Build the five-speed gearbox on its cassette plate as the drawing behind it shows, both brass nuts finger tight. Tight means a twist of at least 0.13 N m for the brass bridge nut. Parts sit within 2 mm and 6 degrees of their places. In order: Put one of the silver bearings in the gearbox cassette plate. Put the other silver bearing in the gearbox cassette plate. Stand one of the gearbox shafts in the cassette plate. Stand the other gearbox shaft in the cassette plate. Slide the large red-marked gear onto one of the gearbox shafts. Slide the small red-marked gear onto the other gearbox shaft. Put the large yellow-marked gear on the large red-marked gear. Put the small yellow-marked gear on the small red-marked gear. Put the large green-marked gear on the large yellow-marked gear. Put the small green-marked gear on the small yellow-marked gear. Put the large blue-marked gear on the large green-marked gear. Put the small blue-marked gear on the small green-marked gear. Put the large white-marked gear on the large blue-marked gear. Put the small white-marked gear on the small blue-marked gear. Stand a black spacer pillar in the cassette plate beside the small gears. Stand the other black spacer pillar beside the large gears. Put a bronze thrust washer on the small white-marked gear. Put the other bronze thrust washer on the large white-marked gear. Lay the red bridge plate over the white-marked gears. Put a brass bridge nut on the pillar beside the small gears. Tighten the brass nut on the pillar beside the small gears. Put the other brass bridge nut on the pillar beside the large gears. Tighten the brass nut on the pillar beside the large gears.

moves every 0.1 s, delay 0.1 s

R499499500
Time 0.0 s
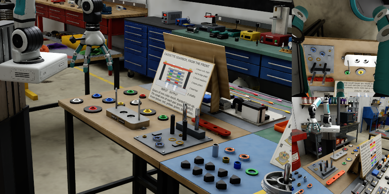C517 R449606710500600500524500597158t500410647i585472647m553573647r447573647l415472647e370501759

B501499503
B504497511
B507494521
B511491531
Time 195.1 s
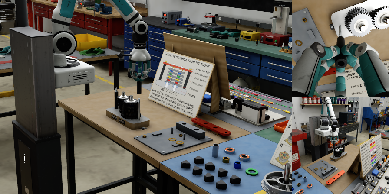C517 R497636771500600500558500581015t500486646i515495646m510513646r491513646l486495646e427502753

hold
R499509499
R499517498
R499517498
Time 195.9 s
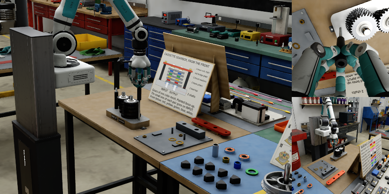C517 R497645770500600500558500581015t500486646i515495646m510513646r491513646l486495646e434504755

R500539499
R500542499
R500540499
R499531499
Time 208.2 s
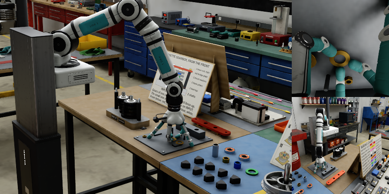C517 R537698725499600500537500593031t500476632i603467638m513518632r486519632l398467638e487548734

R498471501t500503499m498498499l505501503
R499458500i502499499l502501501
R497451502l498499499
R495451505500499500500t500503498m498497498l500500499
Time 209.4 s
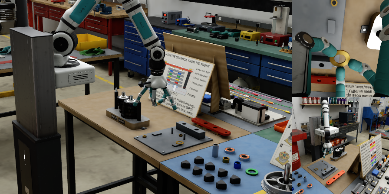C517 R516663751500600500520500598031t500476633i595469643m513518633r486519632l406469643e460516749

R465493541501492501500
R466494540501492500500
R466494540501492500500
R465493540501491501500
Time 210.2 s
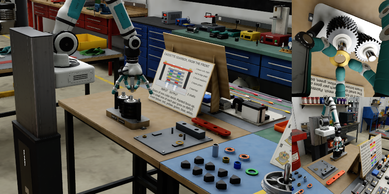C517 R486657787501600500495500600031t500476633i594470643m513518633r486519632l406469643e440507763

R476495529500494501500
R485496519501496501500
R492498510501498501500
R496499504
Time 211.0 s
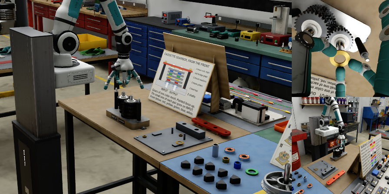C517 R476655800500600500486500599031t500476633i594470643m513518633r486519632l406469643e434506767

hold
hold
R501500497
hold
Rr501498500
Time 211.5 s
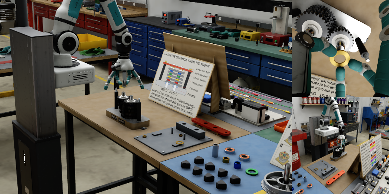C517 R476656799500600500486500599031t500476633i594470643m513518633r486519632l406469643e434506767

R500499499
hold
R500501499
R499509499
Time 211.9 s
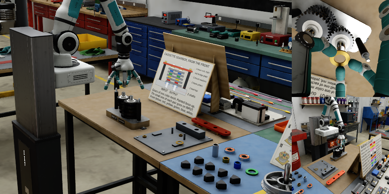C517 R476656799500600500486500599030t500476633i594470643m513518633r486519633l406469643e434506767

R499517500
R499519500
R500516499
R500511499
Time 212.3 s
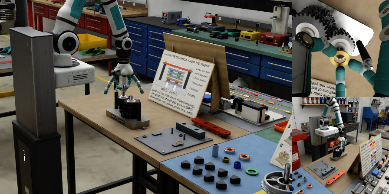C517 R476663800500600500486500599030t500476633i594470643m513518633r486519633l406469643e439508771

R500509498
R500511498
R500512499
R500507499
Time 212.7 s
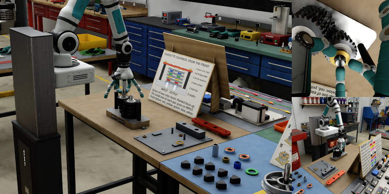C517 R476668800500600500486500599030t500476633i594470643m513518633r486519633l406469643e443511774

hold
hold
Rm498498498
Rt500501499m499499499r500499499
Rt500499500m501500500r500501500
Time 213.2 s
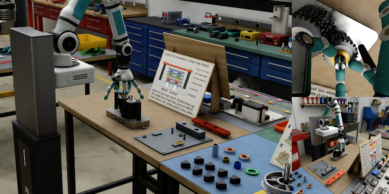C517 R476669800500600500486500599031t500476633i594470643m513518633r486519633l406469643e445512776

Rm501501500
Rt500498500r499501500
Rt500497500i505498497m502503500r498502500l495498497
Rt500496500i512496492m503505500r497504500l488496492
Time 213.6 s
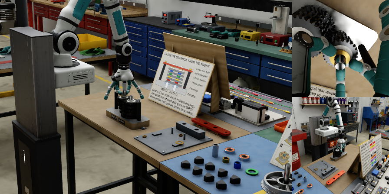C517 R476669800500600500486500599033t500475633i594470643m514519633r486520633l406469643e445512776

Ri513496491l487496491
Ri512496491l488496491
Ri509497493l492497493
Ri506498495l494498495
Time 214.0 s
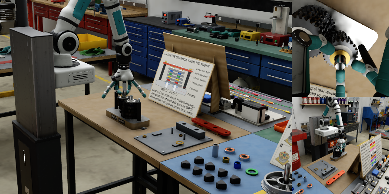C517 R476669800500600500486500599041t500471633i608465633m517524633r483523633l392465633e445512776

hold
hold
R500486498t500497500i502499498m501502500r498502500
R502472495500499500500
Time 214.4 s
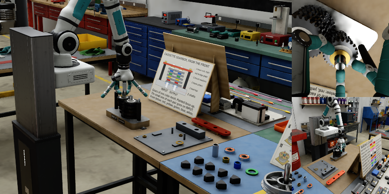C517 R476669800500600500486500599042t500471633i611464631m517524633r483524633l387463629e445512776

R508469486500498500500
R517474477500497500500i501500499
R526485467500496500500
R532496460500494500500
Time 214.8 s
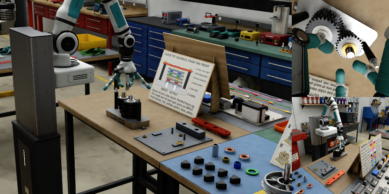C517 R481656793500600501483499599047t500468633i613464629m518526633r481526633l387463629e437507766

R534503456499494500500
R534506456499494500500i502499498
R534507456499494500500
R534508456499494499500
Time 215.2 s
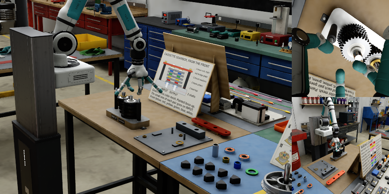C517 R496658774499600501474499597047t500468633i612464630m518526633r481526633l387463629e444508760

R534508456500494499500i501500499
R533508456500494499500
R533508456499494499500
R534507456499494499500
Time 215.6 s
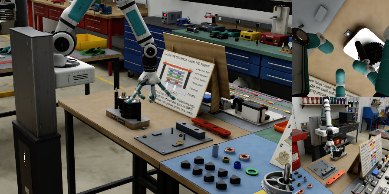C517 R511661755500600501465499594047t500468633i612464630m518526633r481526633l387463629e454513752

R534507456499494500500
R533507456499494500500i502499498
R533507457499494499500
R533508457499494499500
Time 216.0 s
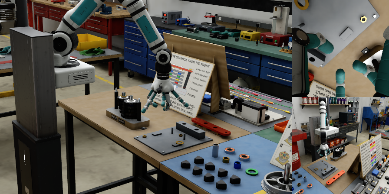C517 R526665736499600501456499590047t500468633i612464630m518526633r481526633l387463629e464520743

R532510458499494499500i500500499
R531514459500494499500
R527522465500495500500
R521530473499496500500
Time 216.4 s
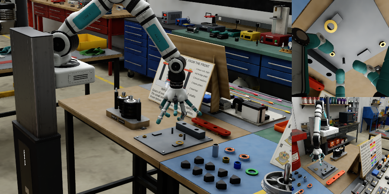C517 R541671717499600501448499586047t500468633i612464629m518526633r481526633l387463629e474530734

R511530485499498499500i500500501
R503524495
R500515499i500500501
R499508500
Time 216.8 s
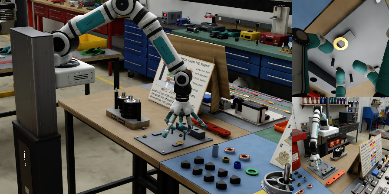C517 R545683712499600500446499584047t500468633i613463629m518526633r481526633l387463629e482541729

hold
Ri501500499
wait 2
Ri502499498
R498499501
R497498502
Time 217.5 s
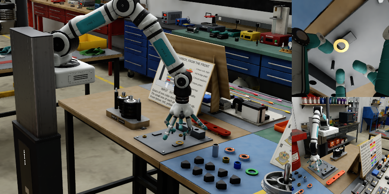C517 R545684711500600500446500584047t500468633i611464631m518526633r481526633l387463629e482543729

hold
hold
hold
R498507500
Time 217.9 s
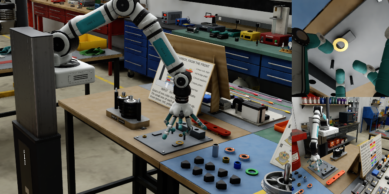C517 R545684712500600500446500584047t500468633i613463629m518526633r481526633l387463629e482543729

R498516500
R499522500
R499524500
R498520500
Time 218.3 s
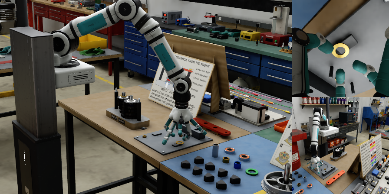C517 R545692712500600500446500584047t500468633i613463629m518526633r481526633l387463629e485547728

R498514500
R499506500
hold
hold
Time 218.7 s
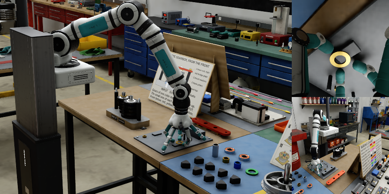C517 R545697712500600500446500584047t500468633i613463629m518526633r481526633l387463629e487552728

Rt500501500m499498500r501499500
R499499500t500504500m497495500r503497500
hold
Rm497496500r503495500
Rm497496500r503495500
Rt500504500m497496500r503495500
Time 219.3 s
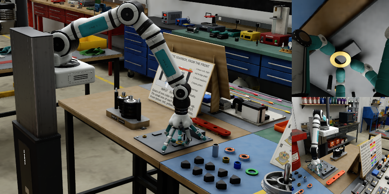C517 R545697712500600500446500584038t500472633i613463629m515521633r484522633l387463629e487552728

Rt500506500m497495499r504495499
Rm497495499r504495499
Rt500501499i499500501m499499499r501498499
Rt500502497i497501503m498497497r502497497l503501502
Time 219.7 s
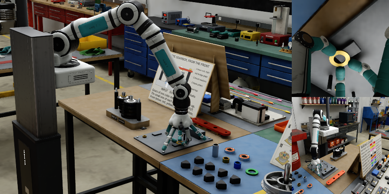C517 R545697712500600500446500584030t500475634i613463629m513518633r487518634l387463629e487552728

Rt500503497i494502506l506502505
Rt500504498i493503506m498497498r502497498l506502505
Ri493502506l506502505
Ri494502505l506502505
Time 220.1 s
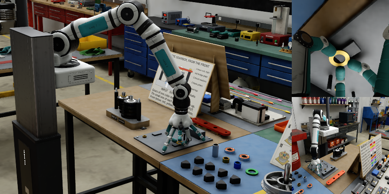C517 R545697712500600500446500584029t500475632i608465634m513517632r487517632l392465633e487552728

Ri494502504l506502505
R499499500i498501502l506502504
R499496500
R499490500i498501501l502501501
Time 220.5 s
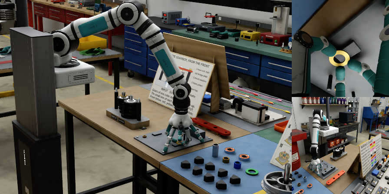C517 R545697712500600500446500584029t500475632i601467639m513517632r487518632l399467639e487552728

R498479500i498500501l503501502
R498468501i498500501l504501502
R496458503i497501502
R493455508
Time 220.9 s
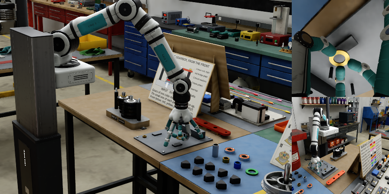C517 R545689712500600500446500584029t500475633i600467640m513517633r487518633l403468642e484546729

R485459518500501500500l501501501
R477467528500502500500
R471477536500503500500
R467484539500503501500
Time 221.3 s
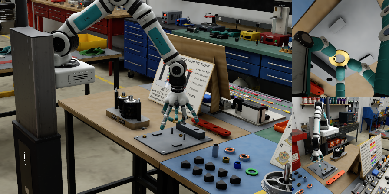C517 R539672719501600500448501585029t500475633i597469641m513517632r487518633l406469643e475531734

R466488541501503501500
R466490541501503500500
R466491540500503500500
R466490540500503501500
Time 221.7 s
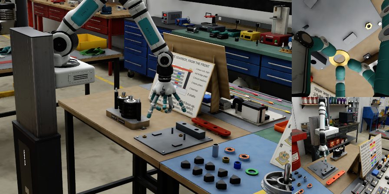C517 R525666737501600500452500588029t500475633i597469642m513517632r487517633l406470643e465520743

R467490541501503501500
R467490541501503500500
R466490540501504500500
R466490540501504501500
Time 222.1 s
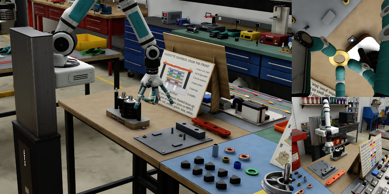C517 R511662755501600500456501590029t500475633i597469642m513517633r487517633l406470643e456513752

R467490540501503501500
R468491539500503500500
R469491537500503500500
R472492533501502501500
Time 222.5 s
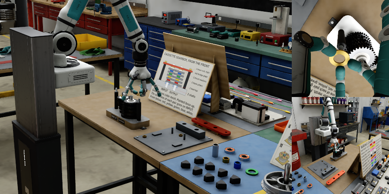C517 R496658773501600499461501592029t500475633i597469642m513517633r487517633l406470643e445508759

R480494524501502501500
R489496514
R494498507
R497499503
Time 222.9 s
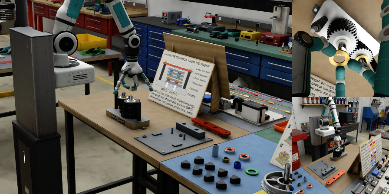C517 R487656784500600499464501593029t500475633i597469642m513517633r487517633l406470643e438506762

hold
R500499499
hold
hold
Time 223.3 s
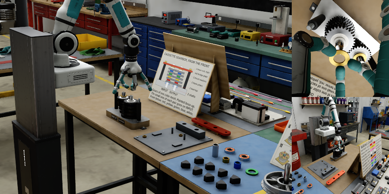C517 R486655785500600500464500593029t500475633i597469642m513517633r487517633l406470643e438506762

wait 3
R500500498
hold
Rt500504497m498497499r501497499
R500499499
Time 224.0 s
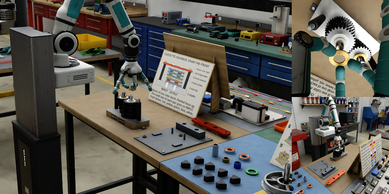C517 R486656785500600500464500593029t500475633i597469642m513517633r487517633l406470643e438506762

hold
R500505499
R499514500
R499519501
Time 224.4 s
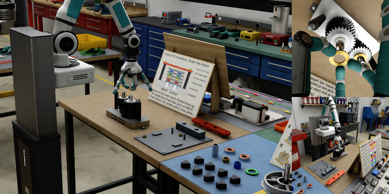C517 R486656785500600500464500593029t500475632i597469642m512517633r487518633l406470643e439507763

R499518500
R499514499
R499510499
R499510499
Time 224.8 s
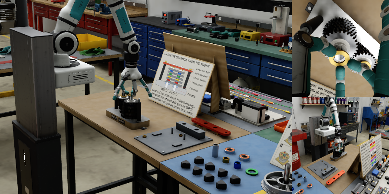C517 R486664786500600500464500593029t500475632i597469642m512517633r487518633l406470643e446510766

R500512499
R500509499
R500504499
R499500499
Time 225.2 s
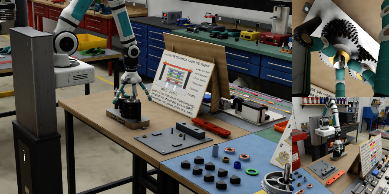C517 R486669786500600500464500593029t500475632i597469642m512517633r487517633l406470643e450513768

hold
hold
Rt500502499m499498499r501499499
Rt500500501m500499500r501500500
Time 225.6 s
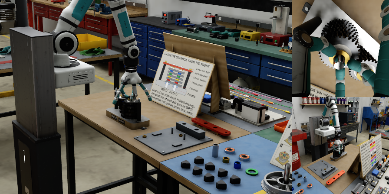C517 R486669786500600500464500593029t500475632i597469642m512517633r487517633l406470643e450513768

Rt500499500m500501500r500501500
Rm501501500r499501500
Rt500498499m501502500
Rr498502500
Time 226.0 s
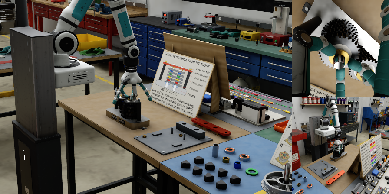C517 R486669786500600500464500593031t500474632i597469642m513518633r487518633l406470643e450513768

Rt500495500i504499498m504505500r496505500l496499497
Rt500497501i509497493m504505500l489496492
Ri509497493l487496491
Rt500501500i508497494m502502499l489496492
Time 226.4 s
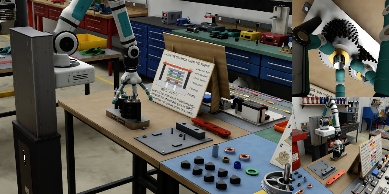C517 R486669786500600500464500593041t500470632i602467638m516522633r483522633l400468639e450513768

Rt500501500i508497493r500501499l492497494
Ri506498495l494498495
Ri504499496l496499496
hold
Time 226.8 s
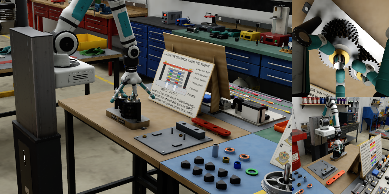C517 R486669786500600500464500593042t500471633i612464630m517524632r483523632l390464631e450513768

Rl498499498
R500492499t500497501i504499496m502503501r498503501
R502479499500501500500t500493505i504499496m504506505r496506505
R508472497501504500500t500490509m505508509r494508509
